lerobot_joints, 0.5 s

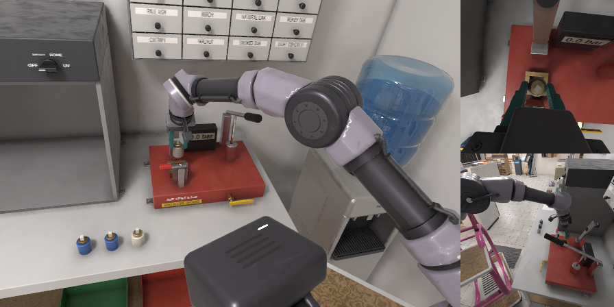R joints -80 55 -2 57 -28 61 24, 421 704 175, 24 24 -94, 71 -71 0, 33. Camera -232 205 746, 73 35 -58, 50 -86 11
{"j1.pos": -80.0, "j2.pos": 54.8, "j3.pos": -2.0, "j4.pos": 56.6, "j5.pos": -28.3, "j6.pos": 61.4, "j7.pos": 23.6, "grip.pos": 42}

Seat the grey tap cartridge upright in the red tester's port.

{"j1.pos": -80.0, "j2.pos": 55.9, "j3.pos": -2.0, "j4.pos": 58.2, "j5.pos": -27.8, "j6.pos": 58.3, "j7.pos": 25.3, "grip.pos": 29}
